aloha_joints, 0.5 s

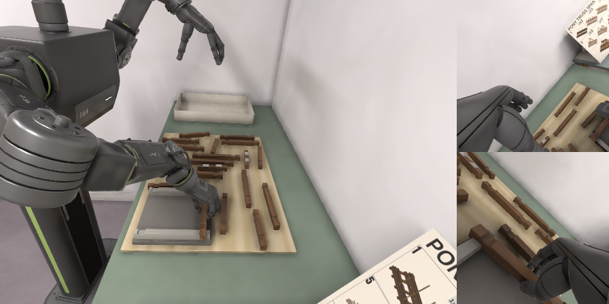R joints 92 41 -125 121 31 -55 95, 462 -114 51, -2 1 -100, 98 21 -2, 14, tips 13 26 105, 18 52 106, 3 53 105, -10 52 102, -23 48 92. L joints 153 23 -112 114 108 -70 84, 411 18 428, 0 0 -100, -100 0 0, 81, tips 13 10 103, 18 -89 104, 3 -90 105, -11 -90 102, -24 -88 86. Torso joints 776. Base. Camera 557 -619 556, -7 85 -52, 99 13 8
[2.677, 0.393, -1.962, 1.998, 1.890, -1.228, 1.465, 1.00, 0.013, 0.010, 0.103, 0.018, -0.089, 0.104, 0.003, -0.090, 0.105, -0.011, -0.090, 0.102, -0.024, -0.088, 0.086, 1.612, 0.720, -2.181, 2.114, 0.534, -0.968, 1.660, 0.17, 0.013, 0.026, 0.105, 0.018, 0.052, 0.106, 0.003, 0.053, 0.105, -0.010, 0.052, 0.102, -0.023, 0.048, 0.092, 0.776, 0.000, 0.000, 0.000]

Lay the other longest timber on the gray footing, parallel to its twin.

[2.677, 0.394, -1.962, 1.999, 1.890, -1.228, 1.465, 1.00, 0.013, 0.010, 0.103, 0.018, -0.089, 0.104, 0.003, -0.090, 0.105, -0.011, -0.090, 0.102, -0.024, -0.088, 0.086, 1.673, 0.708, -2.166, 2.144, 0.610, -0.950, 1.589, 0.31, 0.013, 0.022, 0.105, 0.018, 0.056, 0.106, 0.003, 0.056, 0.105, -0.010, 0.057, 0.102, -0.023, 0.058, 0.092, 0.776, 0.000, 0.000, 0.000]
